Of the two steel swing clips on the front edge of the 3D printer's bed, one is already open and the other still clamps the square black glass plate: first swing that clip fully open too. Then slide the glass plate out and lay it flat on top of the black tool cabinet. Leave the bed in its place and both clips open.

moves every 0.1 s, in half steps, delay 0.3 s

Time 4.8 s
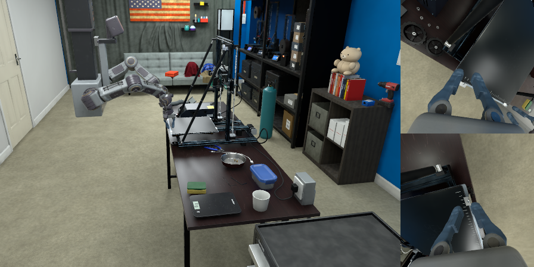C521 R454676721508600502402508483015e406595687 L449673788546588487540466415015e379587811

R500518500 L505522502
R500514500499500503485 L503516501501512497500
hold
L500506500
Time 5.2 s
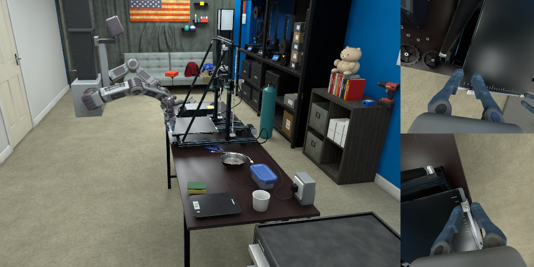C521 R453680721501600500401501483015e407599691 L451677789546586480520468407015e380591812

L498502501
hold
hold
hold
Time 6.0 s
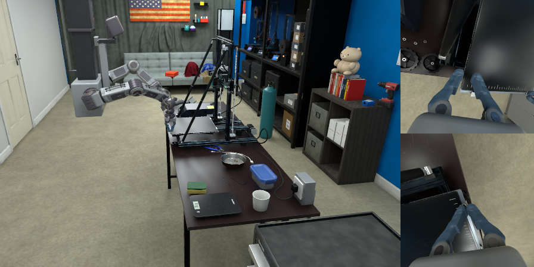C521 R453681721500600500401500483000e407600692 L451679789546586479516468407015e380592812

R501504497500410500500
R501504497500376500500
R501504497500366500500
R502504499500362500500
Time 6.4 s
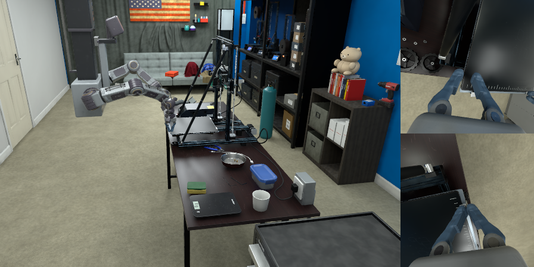C521 R453681721500600500407500463000e407599692 L451679789546586479516468407015e380592812

R504504499500360500500
R504504499500360500500
R504504500500360500500
R504504500499360498500
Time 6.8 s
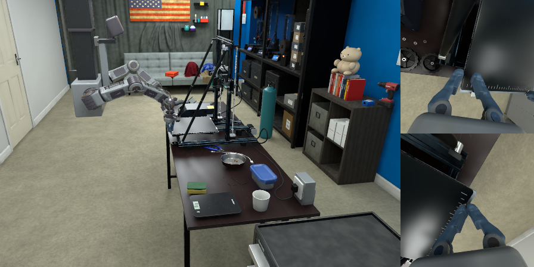C521 R454681720500600500469500405000e405596694 L451679789546586479516468407015e380592812

R503504501499358498500
R503504503500358500500
R503504503500360500500
R501504504500360500500
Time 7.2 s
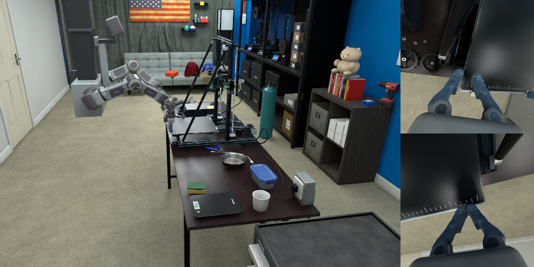C521 R454681720500600500547500412000e404594697 L451679789546586479516468407015e380592812

R501504504500360500500
R501504504500360500500
R500504504500366500500
R500504504502404499500
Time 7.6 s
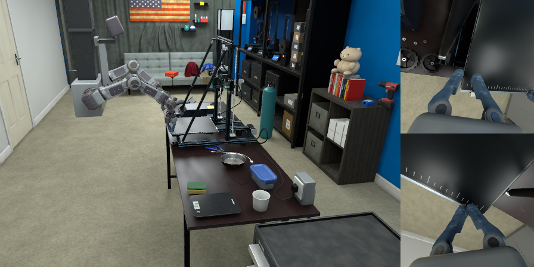C521 R455681720500600499596500472000e402594700 L451679789546586479516468407015e380592812

R499504503502446499500
R499504503
hold
hold
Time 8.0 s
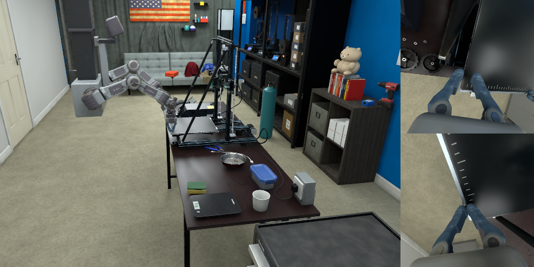C521 R455681721500600500598500521000e402595702 L451679789546586479516468407015e380592812

hold
R500500500500500500500
hold
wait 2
R500500500
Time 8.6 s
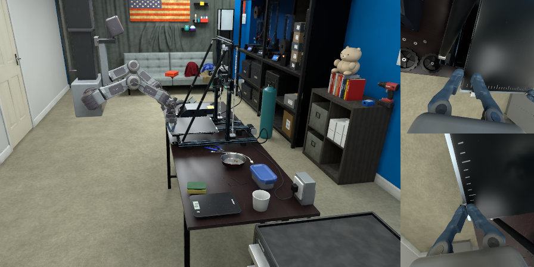C521 R455681721500600500597500524000e401595702 L451679789546586479516468407015e380592812

hold
hold
hold
hold
R500500500500500500510
R500500500500500500509
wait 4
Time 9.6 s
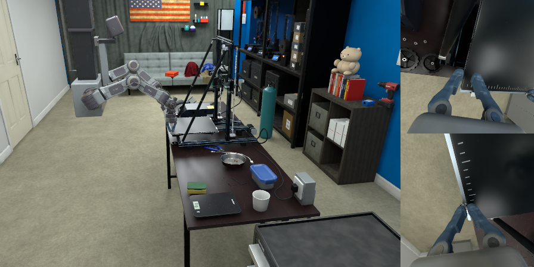C521 R455680721500600500597500523014e401594702 L451679789546586479516468407015e380592812

R498496501
R499484503500498500500
R499476503504512500500
R503474501513536501500
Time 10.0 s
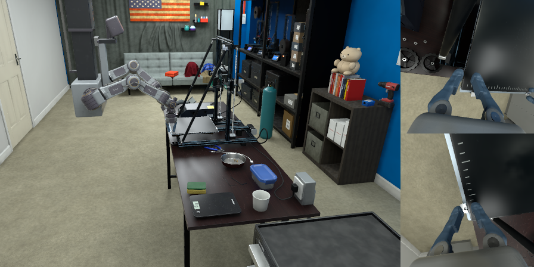C521 R455680721500600500597500523015e401594702 L451679789546586479516468407015e380592812

R506478498522562502500
R510480492529576501500
R514484488531584503500
R519488484533588502500
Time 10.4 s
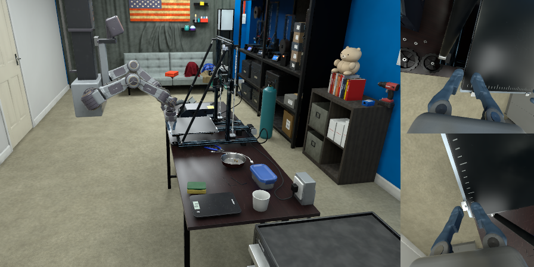C521 R455676721501600506600499507015e401591699 L451679789546586479516468407015e380592812

R521494483533590502500
R522498480533592502500
R524502480533592502500
R524508480533590502500
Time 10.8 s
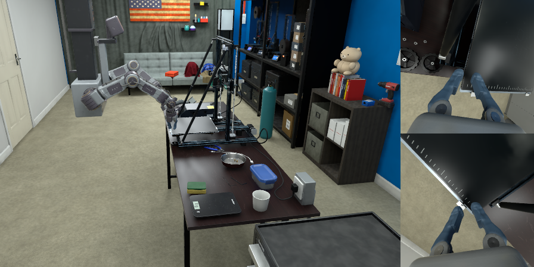C521 R458674719507597523591503459015e403587689 L451679789546586479516468407015e380592812

R521512483533588502500
R518516486532588500500
R514518488530580501500
R512520491526568500500
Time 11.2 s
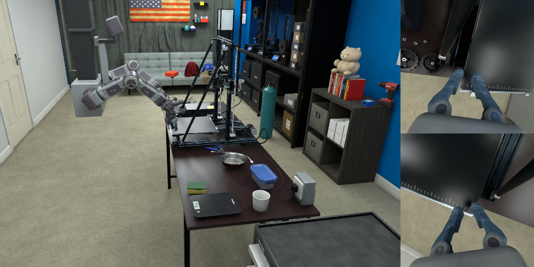C521 R462675716520592534558516420015e404587679 L451679789546586479516468407015e380592812

R509516494518548501500
R506510498511528500500
hold
hold
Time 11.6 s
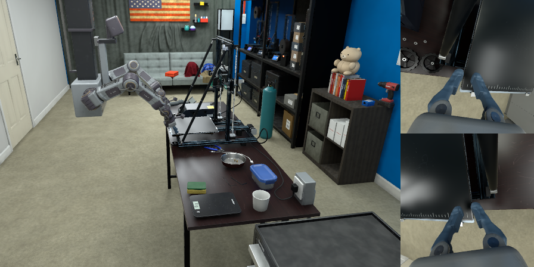C521 R464679714535586536519531407015e405589674 L451679789546586479516468407015e380592812

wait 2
R500506500 L500506500
R502512499 L502514499
R501516502 L501516497
R500514506 L501514493
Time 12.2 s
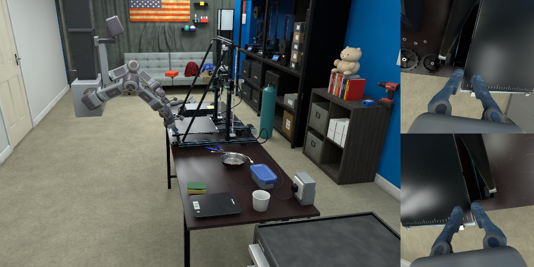C521 R464679714537586536516532407015e405589673 L451679789546586479516468407015e380592812

R497508514 L503508486
R495504519 L503504481
R497502519 L503502481
R498502516 L503502486
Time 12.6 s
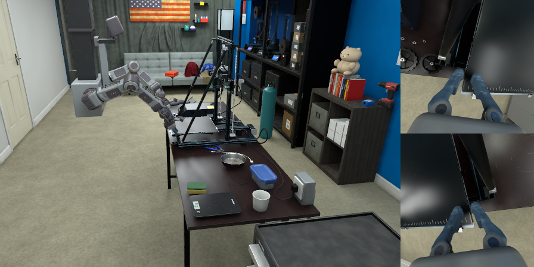C521 R464681715537586536517532407015e406591674 L451681788546586479517468407015e381593812

R500500515 L505500485
R501496514 L506496487
R503490514 L508490488
R504486516 L508486488
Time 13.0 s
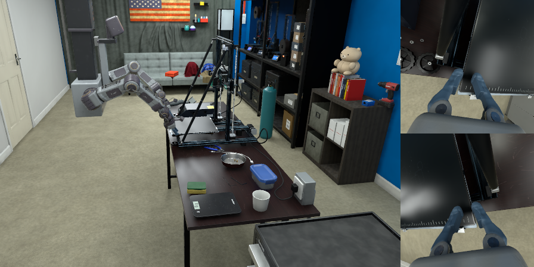C521 R464681716537586535516531406017e406590675 L452681788546586480517469406017e382593810

R503486514502498499507 L508484488497500497507
R503488514
hold
L506494489497502499500
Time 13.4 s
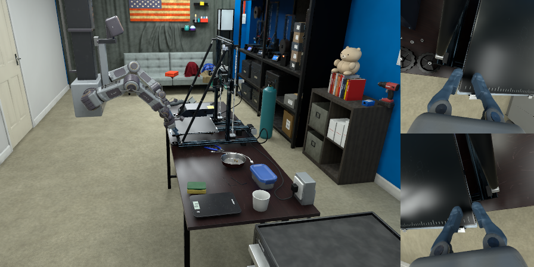C521 R464680716536587534516530406018e406590675 L452680788546587480517469406018e382592810

hold
hold
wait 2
R503490514 L506490489
R501484514 L506484487
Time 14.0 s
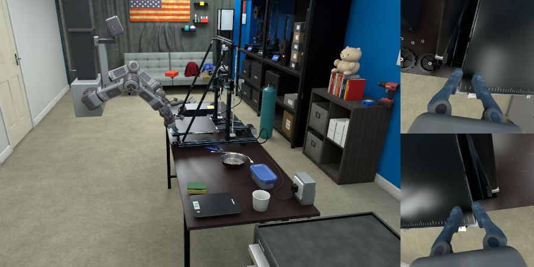C521 R464680716537587534516530406018e406589676 L452680788546587481517470406018e382592810

R499482513 L501482487
R492484512 L497484486
R480490510 L483490485
R469494508 L474494483
R469502508 L472502483
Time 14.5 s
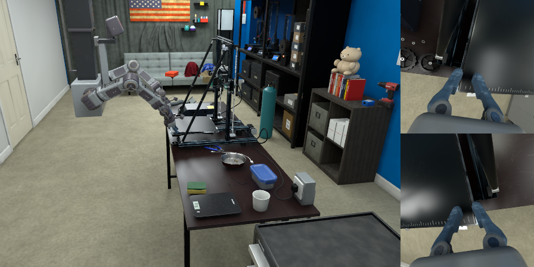C521 R464678716537587534516530406019e405588675 L452678787546587481517470406018e381590810

R476506510505500502510 L481506484496502500510
R487510510512498502505 L490510487490502497505
R494510511516498502500 L496510489484502498500
R497508508514500503500 L499510492486500497500
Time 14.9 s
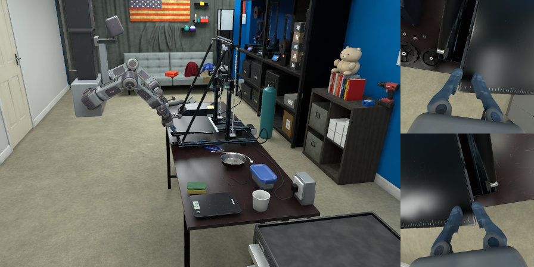C521 R460678715537587534516530406019e404586674 L447678787546586480517469406019e379589811

R495510509510500503500 L498512490
R494508513 L499508487
R493506516 L500506483
R491502514 L496500484
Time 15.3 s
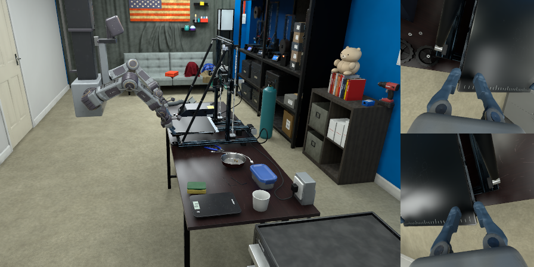C521 R460679716536584539516536408025e404587671 L447679786548584475517464408025e379590814

R486496512 L491494484
R471492509 L475492482
R455488505 L460488480
R439488503504498500507 L444488477496502500507
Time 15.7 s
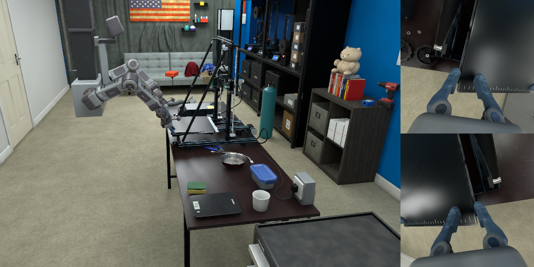C521 R459679716536585539515536408026e404587671 L447679786548584476517464408026e379590814

R427492501 L432490476
R428496503 L432494476
R437498504503498501500 L439498477
R455502505 L460500480
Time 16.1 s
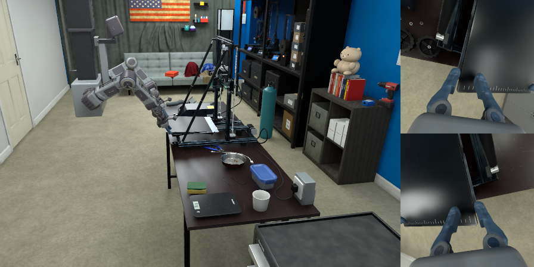C521 R451678714536584539516536408027e402583669 L438678784548584476517464408027e375586816

R471504507 L474504484
R483504511 L488504486
hold
R494500513
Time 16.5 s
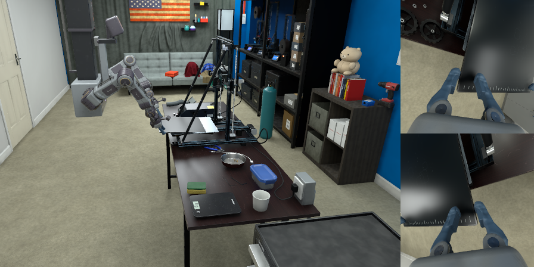C521 R442678713536585539516536408027e400580667 L430678782548584475517464408027e373584818

hold
hold
R497500503504498500510 L497500497496502500510
R498498494506500500504 L496498506495500498504
R502496488517512495500 L497496514487488490500
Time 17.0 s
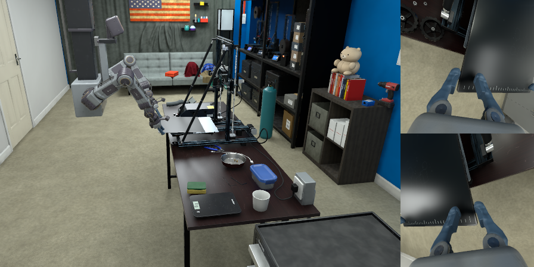C521 R442678713536585539516536408026e400580667 L430678783548584476517464408026e373584818

R507492480529526491500 L502494521477476481500
R509490479539536484500 L504492522467466472500
R510490477545540482500 L505490524462460470500
R510492477548542481500 L505490528461456466500
